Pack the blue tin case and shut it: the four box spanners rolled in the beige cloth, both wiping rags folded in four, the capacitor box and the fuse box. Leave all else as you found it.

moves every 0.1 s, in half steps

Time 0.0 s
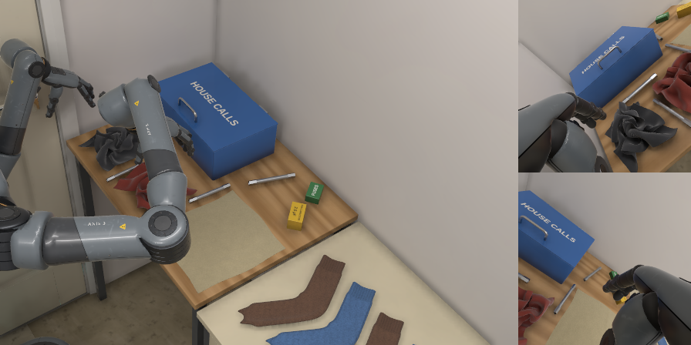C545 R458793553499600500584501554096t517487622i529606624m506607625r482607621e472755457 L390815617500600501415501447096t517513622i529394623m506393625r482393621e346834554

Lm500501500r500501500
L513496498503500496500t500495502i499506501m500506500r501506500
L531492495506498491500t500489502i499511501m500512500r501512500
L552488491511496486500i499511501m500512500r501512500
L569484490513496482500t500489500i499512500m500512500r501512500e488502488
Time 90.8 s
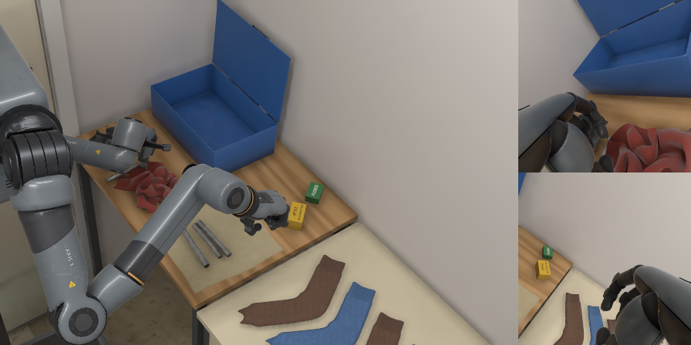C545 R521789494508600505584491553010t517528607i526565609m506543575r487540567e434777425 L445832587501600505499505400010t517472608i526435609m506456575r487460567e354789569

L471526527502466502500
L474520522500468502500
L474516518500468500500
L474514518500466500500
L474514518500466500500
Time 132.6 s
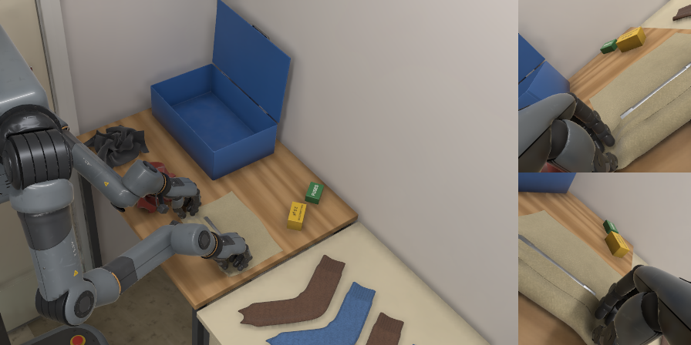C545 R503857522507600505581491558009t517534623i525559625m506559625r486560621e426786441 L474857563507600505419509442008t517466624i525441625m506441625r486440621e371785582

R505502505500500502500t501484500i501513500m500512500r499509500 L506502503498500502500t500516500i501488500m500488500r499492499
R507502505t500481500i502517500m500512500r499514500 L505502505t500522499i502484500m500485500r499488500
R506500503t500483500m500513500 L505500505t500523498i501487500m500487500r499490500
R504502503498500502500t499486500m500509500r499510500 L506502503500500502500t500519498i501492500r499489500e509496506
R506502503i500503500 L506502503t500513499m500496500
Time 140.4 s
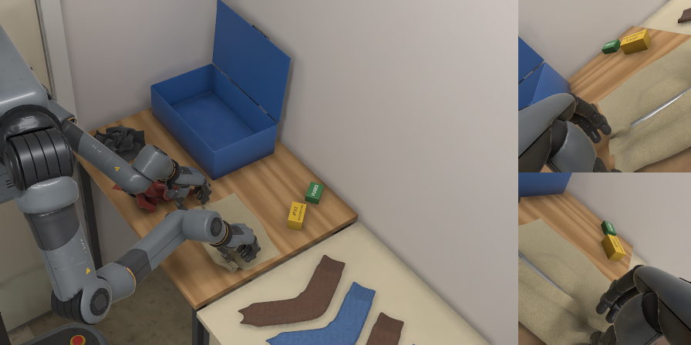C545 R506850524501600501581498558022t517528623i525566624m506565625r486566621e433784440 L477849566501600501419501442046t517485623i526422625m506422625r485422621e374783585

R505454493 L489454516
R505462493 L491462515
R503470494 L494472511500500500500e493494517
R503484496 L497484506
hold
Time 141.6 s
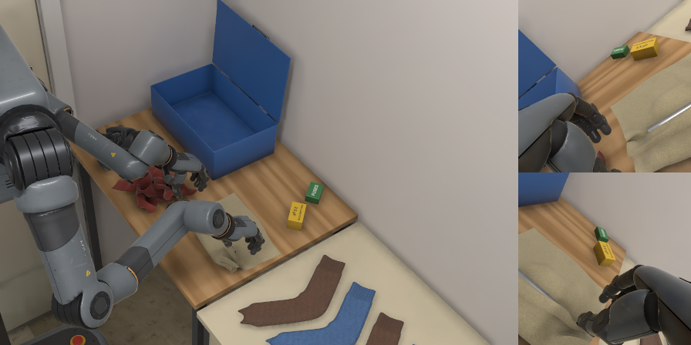C545 R507842523501600501581499559033t552545619i528597625m506590630r485580624e434783437 L475841569501600501419501442046t517485623i526422625m506422625r485422621e371782589

Rt507558456i505542476m500558477r494561477
Rt491539469i502521482r496541476
Rt487520485m500513489
Ri501505495m500508492r499507493
Rt496503498r500502497
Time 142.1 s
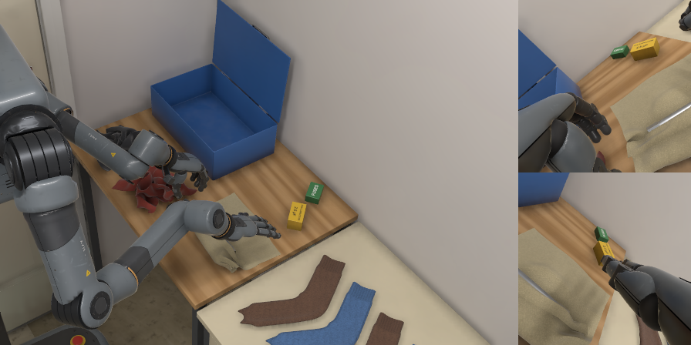C545 R507842523501600501581498559028t561601575i533641598m506649605r478643599e434783437 L475841569501600501419501442046t517485623i526422625m506422625r485422621e371782589

R500498500t497502499
Ri500501499e502506498 Le500506502
Ri500501498e505512497 L500498500e499514504
Re505518495 Le499518504
R500498500e505520495 Le501522504
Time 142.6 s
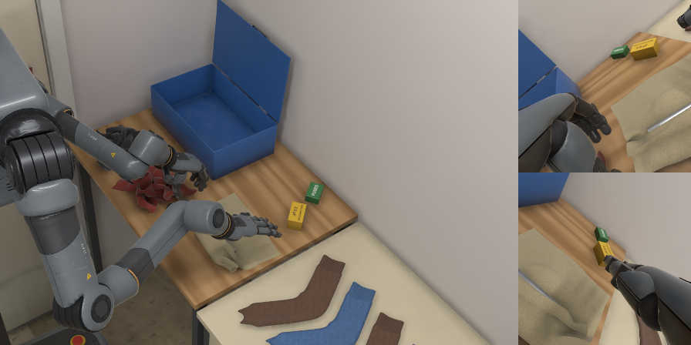C545 R507842523501600501581498559028t558603574i533642597m506653602r478644597e435785436 L475841569501600501419501442046t517485623i526422625m506422625r485422621e370785590

Ri500501498e505526495 Le501526506
Ri500501498e505530495 Le501530506
Ri500502497e507532495 Le501532506
Ri500502497e507534495 Le503534507
Re509536495 Le503536505
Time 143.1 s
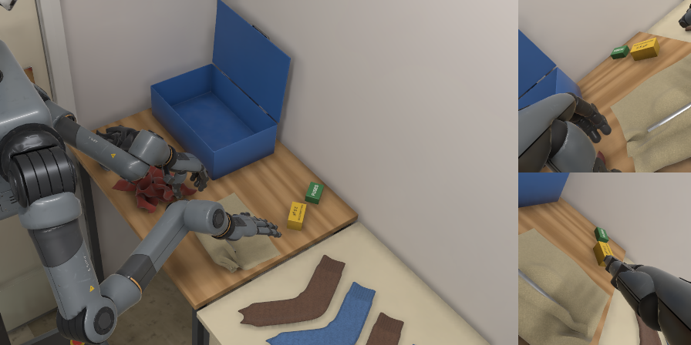C545 R507842523501600501581498559027t558603574i533641599m506653602r478644597e436793434 L475841569501600501419501442046t517485623i526422625m506422625r485422621e371793591

Re511536496 Le505538505
Re511536496 Le505538505
Re511536498 Le505538505
Re511536498 Le507536505
R498500500e510536500 Le508536503
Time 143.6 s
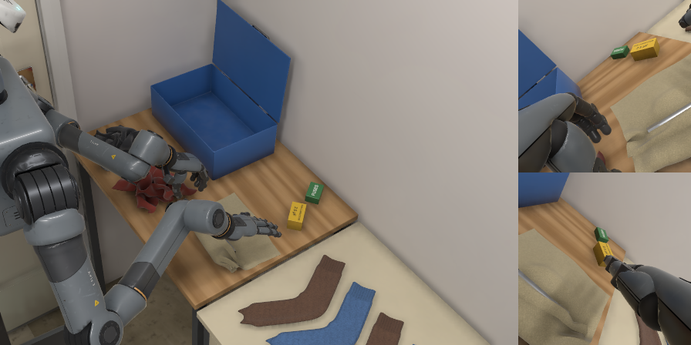C545 R507842523501600501581498559027t558603574i533640600m506653602r478644597e438803433 L475841569501600501419501442046t517485623i526422625m506422625r485422621e372803593

Re510536500 Le509536504
R500500500e512532500 Le509532504
Re512528502 Le508528503
Re509524504 Le506524501
Re508518503 L500502500e506518501
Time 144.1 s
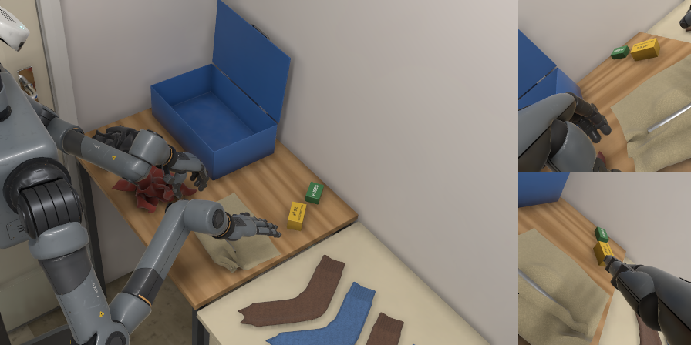C545 R507842523501600501581498559027t558603574i533640600m506653602r478644597e441812433 L475841569501600501419501442046t517485623i526422625m506422625r485422621e374812594

R500502500 Le504514501
hold
hold
hold
hold
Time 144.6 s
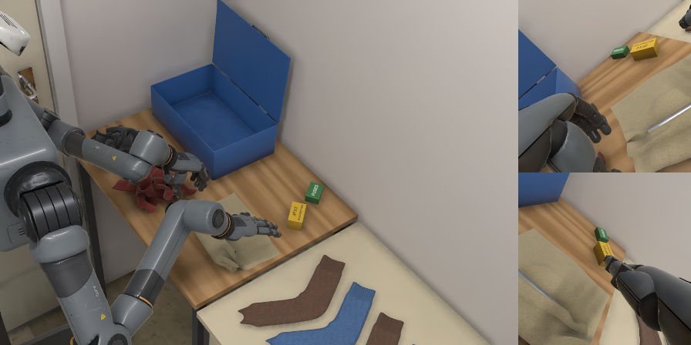C545 R507842523501600501581498559027t558603574i533640600m506653602r478644597e441814433 L475841569501600501419501442046t517485623i526422625m506422625r485422621e374814594

R486506508503502496500
R471510515506502491500
R457516523509502485500
R448520529513502482500
R444522531514502480500
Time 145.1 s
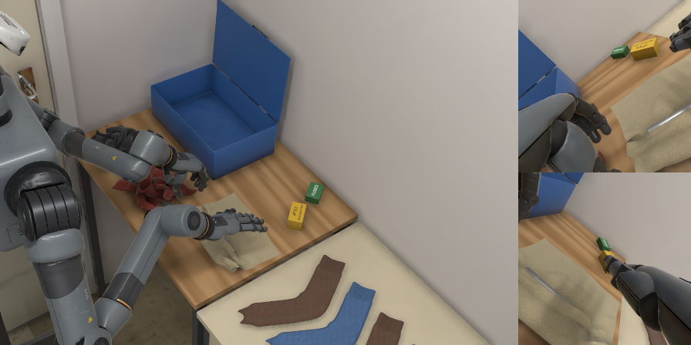C545 R498845529513599509581484556027t558603574i533640600m506653602r478644597e431816433 L475841569501600501419501442046t517485623i526422625m506422625r485422621e374814594

R444522531514502480500
R443524533513502482500
R446526531513502482500
R453536524514502480500e432504506
R460548519513502482500e436502507
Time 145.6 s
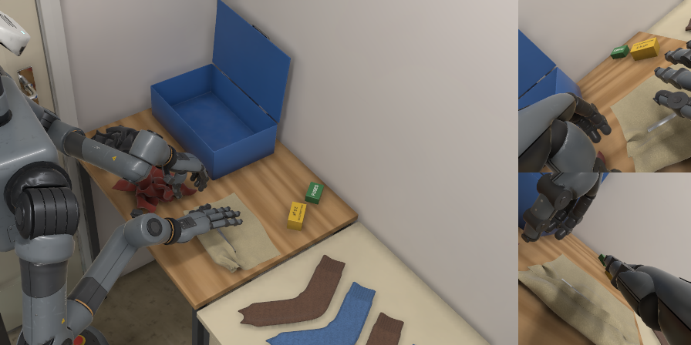C545 R485853537531593520578463551027t558603574i533640600m506653602r478644597e412819435 L475841569501600501419501442046t517485623i526422625m506422625r485422621e374814594

R465556512513500484500e437498511
R472558509511500484500e445496515
R481554505e467498512
R489542502503498496500e488502508
R500522500e497502504
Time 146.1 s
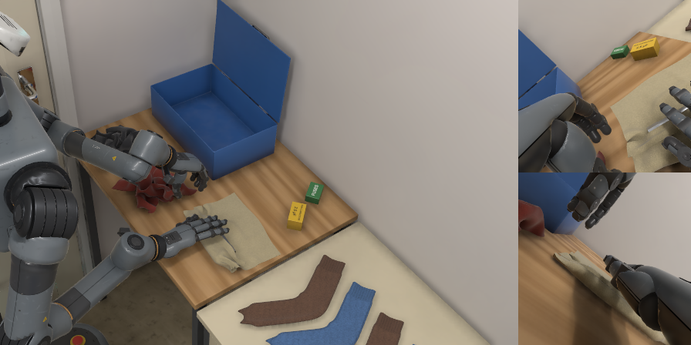C545 R479866539540588526574452548027t558603574i533640600m506653602r478644597e401819438 L475841569501600501419501442046t517485623i526422625m506422625r485422621e374814594

hold
R500500500
hold
R498498500
R494500497
R489504494502500502500
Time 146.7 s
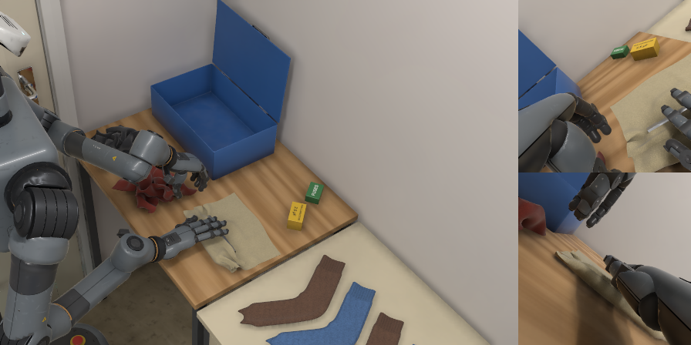C545 R479866538540588526574453548027t558603574i533640600m506653602r478644597e400818438 L475841569501600501419501442046t517485623i526422625m506422625r485422621e374814594

R483506491
R477506490502500500500
R476506488502502502500
R476508488502502502500
R481512491502500500500
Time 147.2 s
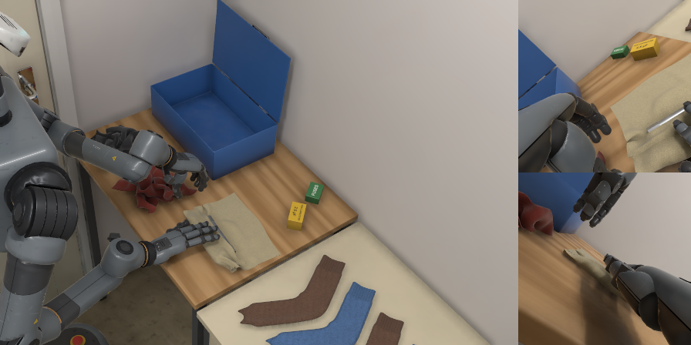C545 R473868536538588527575453547027t558603574i533640600m506653602r478644597e396816435 L475841569501600501419501442046t517485623i526422625m506422625r485422621e374814594

R485518491502500500500
R491518494
R496514497
R498508500
hold
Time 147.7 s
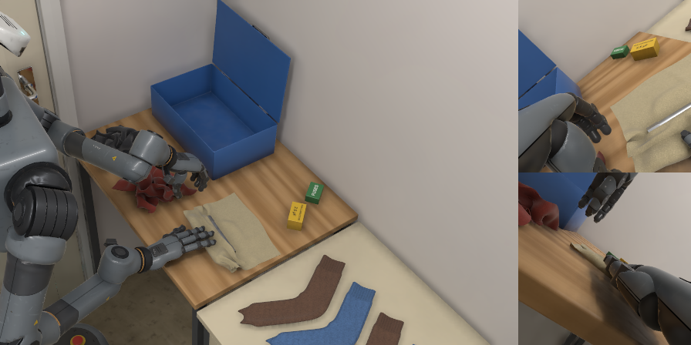C545 R471871534538588528575452546028t558603574i533641599m506653602r478644597e396816434 L475841569501600501419501442046t517485623i526422625m506422625r485422621e374814594

Ri500503496
hold
Ri500503495
Ri500503495
R504502503i500503495
R506504503i500502497
R509502506
R511500508i500502497
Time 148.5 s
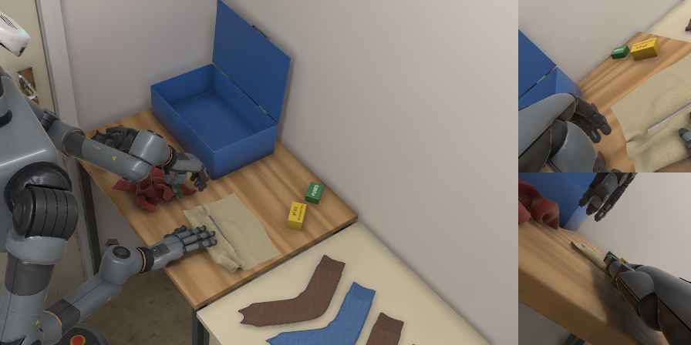C545 R472872535538588528575452546028t558603574i533642597m506653602r478644597e397816434 L475841569501600501419501442046t517485623i526422625m506422625r485422621e374814594

R513502508
R513502508i500502496
R513500508i500502496
R511500506i500502495
R511500506i500502494
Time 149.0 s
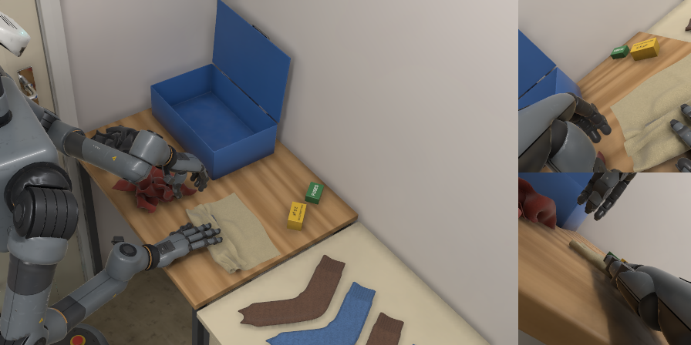C545 R475872537538588528575453546029t558603574i533644596m506653602r478644597e399818437 L475841569501600501419501442046t517485623i526422625m506422625r485422621e374814594

R513500508i500502496
R513500508i500499502
R513500508
R511500508
R511500508
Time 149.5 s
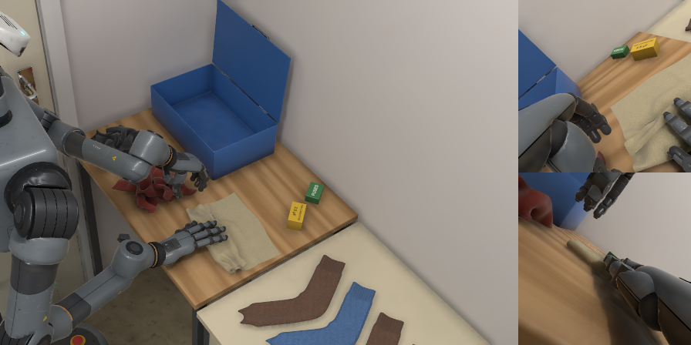C545 R479872540538588528575453546029t558603574i533643596m506653601r478644597e401819440 L475841569501600501419501442046t517485623i526422625m506422625r485422621e374814594

R513500508
R511500506
R509500506
R505500505
R504500503
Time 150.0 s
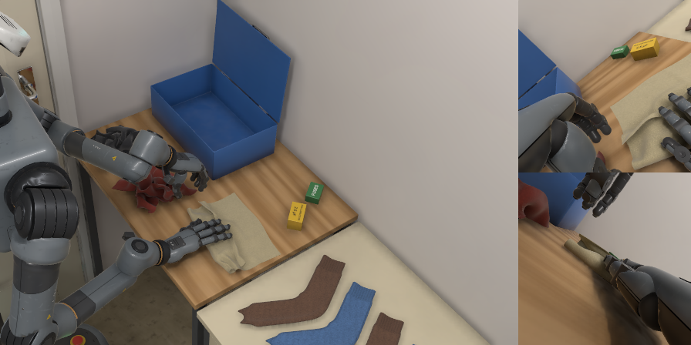C545 R481872541538588528575453546029t558603574i533643596m506653601r478644597e402820442 L475841569501600501419501442046t517485623i526422625m506422625r485422621e374814594

hold
hold
hold
R502502500
R504504503
R507504505
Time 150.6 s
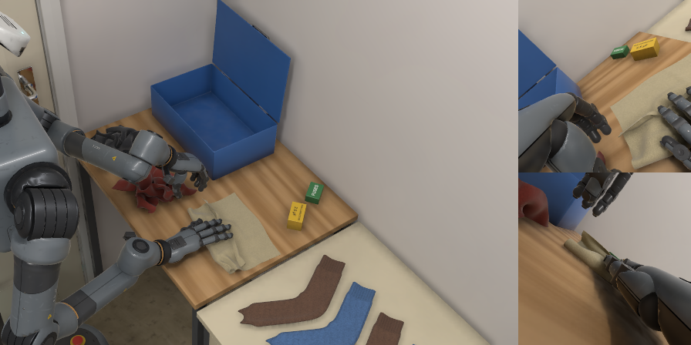C545 R482872542538588528575452546029t558603574i533643596m506653601r478644597e403820442 L475841569501600501419501442046t517485623i526422625m506422625r485422621e374814594

R511504508
R513504508
R513502506
R513502506e517504505
R513502508e524504502
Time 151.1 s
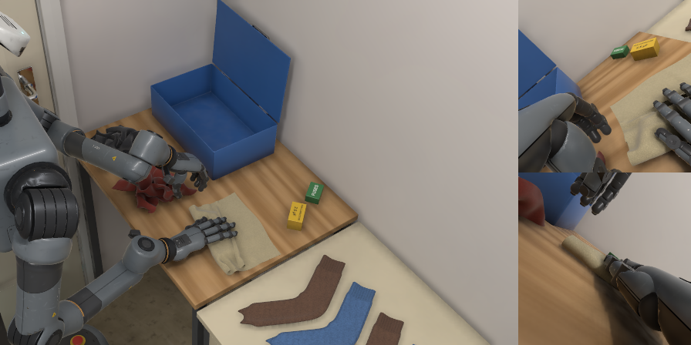C545 R485872544538588529575452546028t558603574i533643596m506653601r478644597e406822444 L475841569501600501419501442046t517485623i526422625m506422625r485422621e374814594

R513502508e520504503
R513502508e515504507
R513506506e517502505
R513502508e522502504
R515504509e519504505
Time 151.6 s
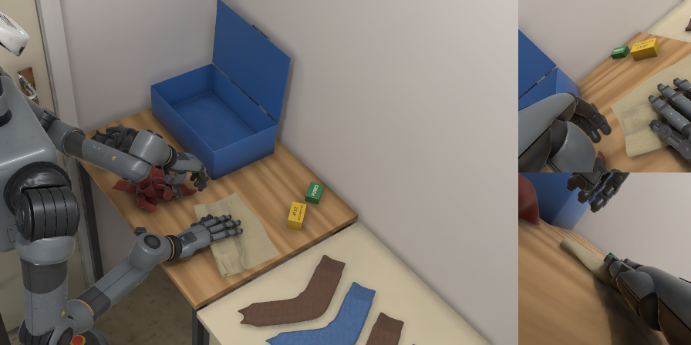C545 R488872546538588529575452546028t558603574i533643596m506653602r478644597e411822445 L475841569501600501419501442046t517485623i526422625m506422625r485422621e374814594

R513502506
R511506506
R515504509
R515502509
R513502506
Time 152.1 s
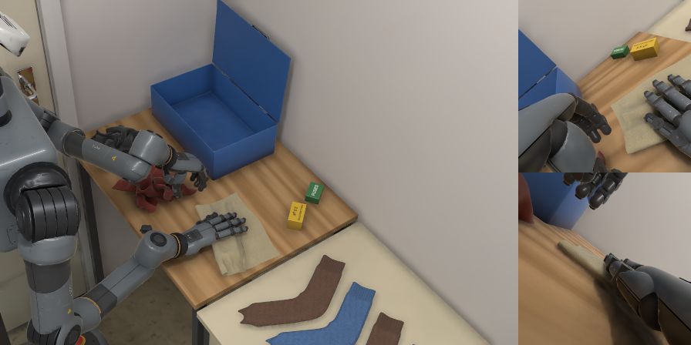C545 R492872548538588529575452546028t558603574i533643596m506653602r478644597e414823447 L475841569501600501419501442046t517485623i526422625m506422625r485422621e374814594

R511502506
R509502506
Rt501500500
hold
hold
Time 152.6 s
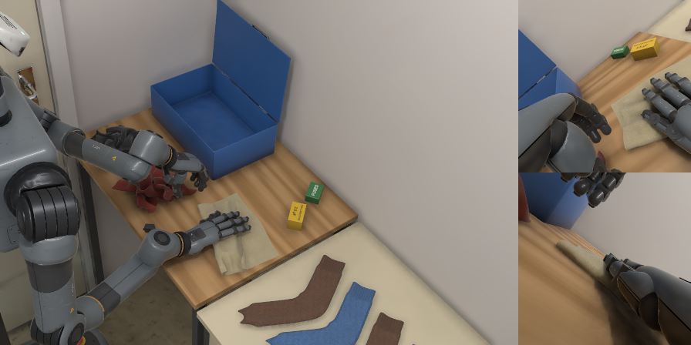C545 R493872549538588529575452546028t558603574i533643596m506653602r478644597e415823448 L475841569501600501419501442046t517485623i526422625m506422625r485422621e374814594

R498502498
R494502497t500499500
R491502494
R487502492t499500501
R486502489
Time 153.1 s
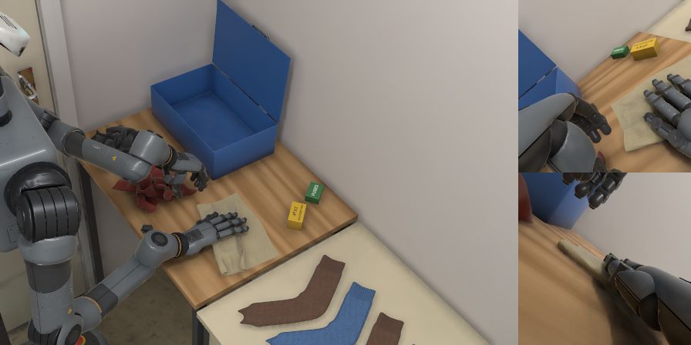C545 R492872548538588529575452546029t558603574i533643596m506653602r478644597e414823447 L475841569501600501419501442046t517485623i526422625m506422625r485422621e374814594

R486506489
R488506490
R486508489t501500500
R488502490t501500500
R488500490t502500500
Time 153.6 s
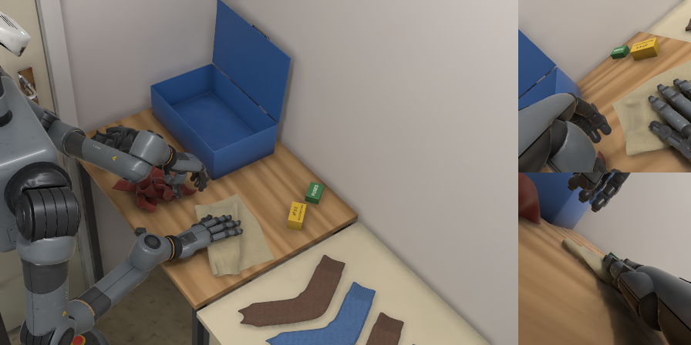C545 R488873546538588528575453546029t559603574i533643596m506653602r478644597e411822444 L475841569501600501419501442046t517485623i526422625m506422625r485422621e374814594

R487500492t499501500
R485500491
R487500492t497501500
R487500492t499500500m500499501
R489500494
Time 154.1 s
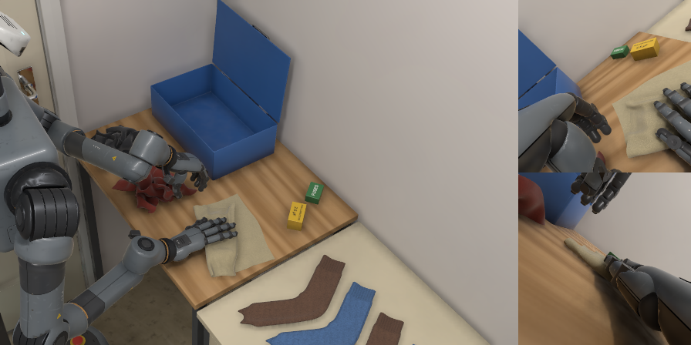C545 R484873543538588528575453546029t557603574i533643596m506654601r478645596e408821442 L475841569501600501419501442046t517485623i526422625m506422625r485422621e374814594

R491500494
Rm500498501
R498502500r500499502
hold
Rm500499502
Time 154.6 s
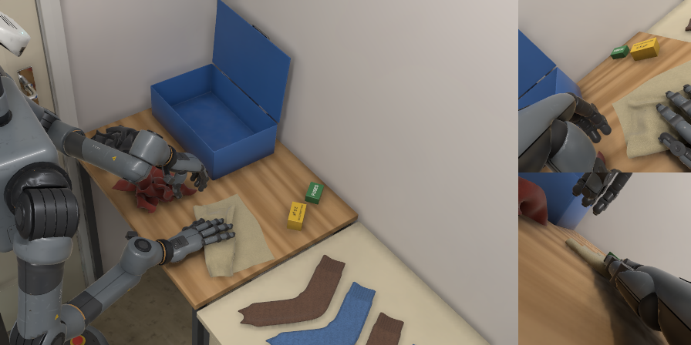C545 R483873542539588528575452546028t558603574i533643596m506653600r478645596e407821441 L475841569501600501419501442046t517485623i526422625m506422625r485422621e374814594

Rr500498502
R500500500
R500490500
R500476500r500498502
R505460495497500504500r500499500e502496490
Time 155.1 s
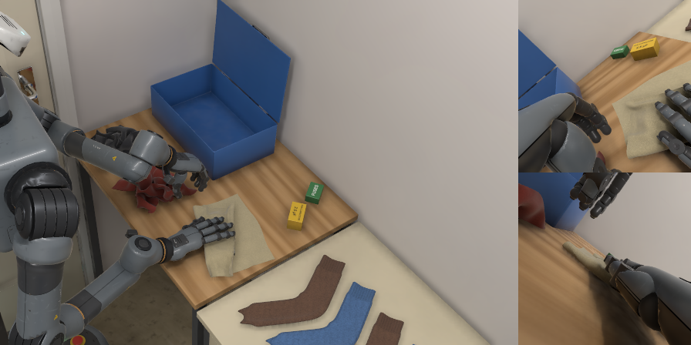C545 R483870542538588528575453546028t558603574i533643596m506652602r478643598e406821441 L475841569501600501419501442046t517485623i526422625m506422625r485422621e374814594

R512450490495500505500m500501499r500501499e513496484
R522448481492500511500e528496479
R527452474487502514500e541496477
R527456472485502516500e551494477
R530456471485500516500
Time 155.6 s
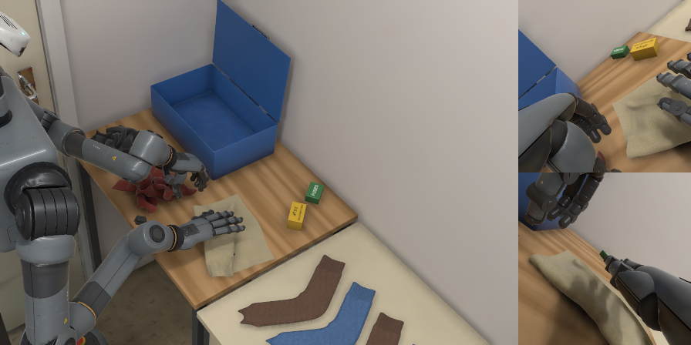C545 R488857537529594520580465549029t558603574i533643596m506653601r478644597e415819435 L475841569501600501419501442046t517485623i526422625m506422625r485422621e374814594

R530454471487500516500
R530456471487500518500
R532458469484502520500
R536458470484502520500
R536458470486500520500
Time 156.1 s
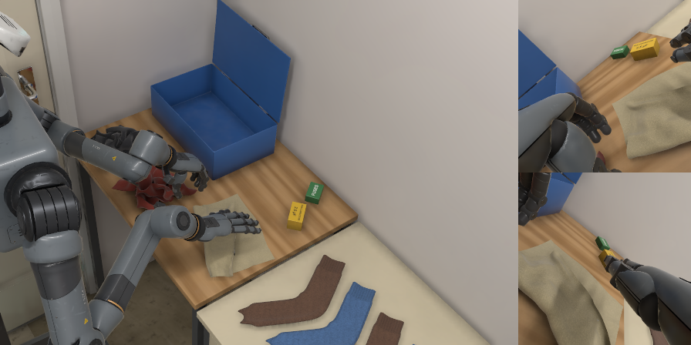C545 R496846528512599507584486552029t558603574i533643596m506653601r478644597e430817433 L475841569501600501419501442046t517485623i526422625m506422625r485422621e374814594

R536460470486500522500
R536460470486500522500
R534460469486500522500
R529466475489500518500
R524474482491500515500
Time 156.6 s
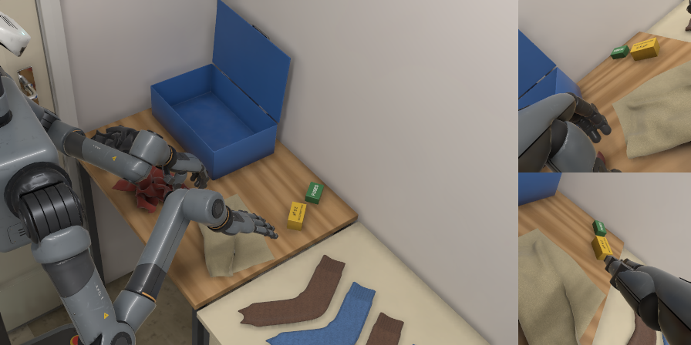C545 R505835519492600495584509553029t558603574i533643596m506653601r478644597e444814435 L475841569501600501419501442046t517485623i526422625m506422625r485422621e374814594

R512484488494502509500
R505492495
hold
hold
hold
Rt507495502i500497504m500499501
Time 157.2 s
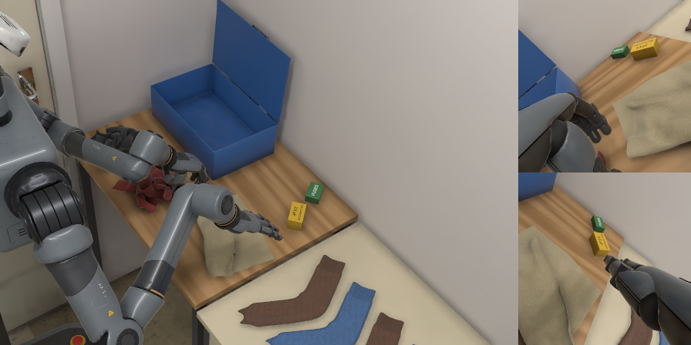C545 R506833518488599493584514553029t558603574i533643596m506653601r478644597e447813437 L475841569501600501419501442046t517485623i526422625m506422625r485422621e374814594

Rt522473517i499491510m500490509r500496504
Rt518443535i497476521m500474518r501488511
Rt490417546i496468523m500470518r503472520
Rt443408534m500471513r503471518
Rt446436517i498484508m500477507r502481510
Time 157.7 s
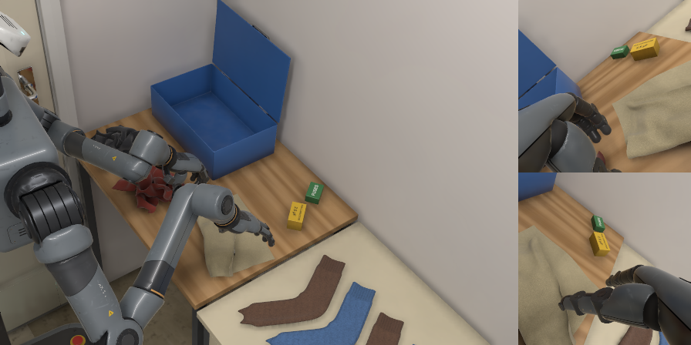C545 R506833518488599493584514553077t560524621i530613621m506622621r481620615e447813437 L475841569501600501419501442046t517485623i526422625m506422625r485422621e374814594

Rt464465501r501487506
Rt488485496
Rt491494498
hold
hold
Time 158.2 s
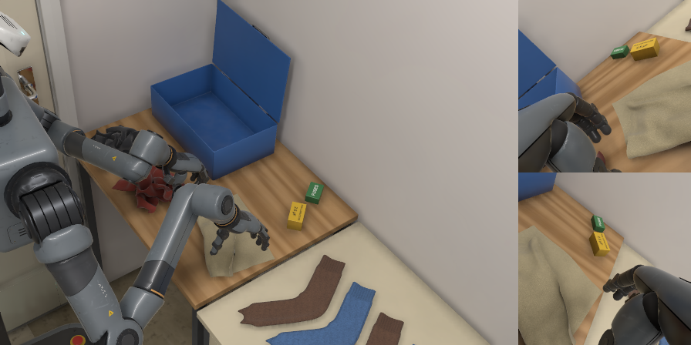C545 R506833518488599493584514553096t519487622i529606623m506608625r482607621e447813437 L475841569501600501419501442046t517485623i526422625m506422625r485422621e374814594

R503504505500500498500t498512502i499490502m500494500r501494500 L506500501t500495500i499505500m500506500r501506500
R507506507500502498500i498484502m500488500r501489500 L511502504500502500500t500489500i499511500m500512500r501511500
R510508510501504496500i499485501m500489500r501489499 L519502507500504500500t500488500i499512500m500512500r501512500
R514510513503504496500t500509500i499490500m500489500r501490499 L523502508t500490500i500505500m500506500r500505500
R516510513503504496500t500510500i499491500m500489500r501489500 L523504508500504498500t500497500i500505500m500504500r500504500
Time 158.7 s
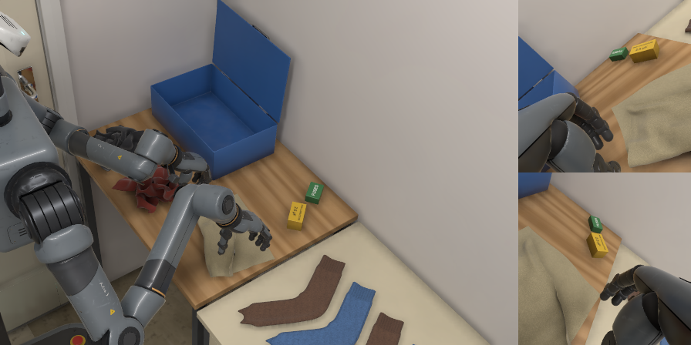C545 R509835520490599494585511551076t517500624i527589625m506595625r483595621e447814438 L479842570501600501418501443023t517473623i525433625m506434625r486433621e377813594

R516510513503506494500t500510500i499490500m500489500r501488500 L523502508500504498500t500498500
R514510513503506494500t500511500i499490500m500488500r501488500 L523502510i500502500
R514512513503506496500t500510500i499490500m500488500r501488500 L525502508500504500500t500492498i500505499m500503499
R514512513503506496500t500509500i499488500m500488500r501488500 L525504508t499500500i500501500m500500499
R514512513501506496500t500509500i499487500m500487500r501488500 L525502508500504498500t500500501i500499500
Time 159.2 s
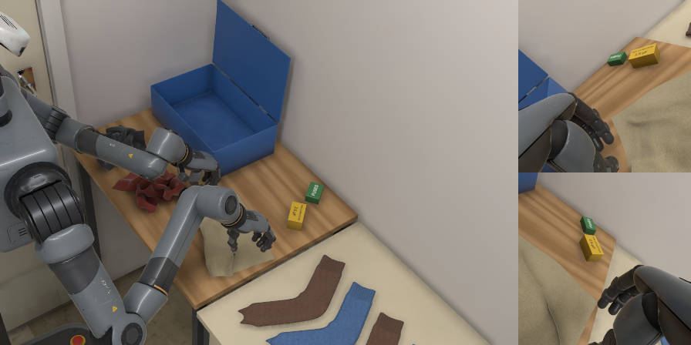C545 R513838523493600497588507546047t517514624i526576625m506579625r485578621e448815441 L485843572501600501416501446015t517469623i525437624m506437624r486435621e381812594

R516510513501504494500t500509500i499493500m500487500r501488500 L523502508500504498500t500502501i500498500m500499500
R516510513503504494500t500510500i499494500m500494500r500495500 L523502510i500499500
R514510513503506496500t500503499i500497499m500499499r500495500 L523502508500502500500
R514510513503506496500t501507498i499493498m500497499r500498500 L523504508500504498500
R514512513503506494500t500502500i500499500m500497500 L525504508500504498500
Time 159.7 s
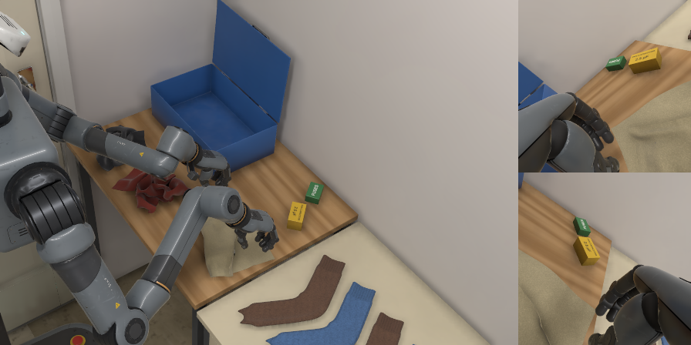C545 R517841527497600498591503542024t517525624i525564625m506567625r486566621e449815445 L491843575502600501414502448018t517470624i525436624m506436624r486435621e385810594

R514510515503504494500t500503500i500499500m500499500 L523502508500504500500
R514510513501504494500t500510498i500496499m500498499 L523502508500504500500
R514512513503506496500t500501500i500501500m500499500 L523502510500504498500e515488507
R514514511503506496500t500502500i500500499m500499500 L523506508
R512516510t500496501i500504501m500501501 L523508510500502500500
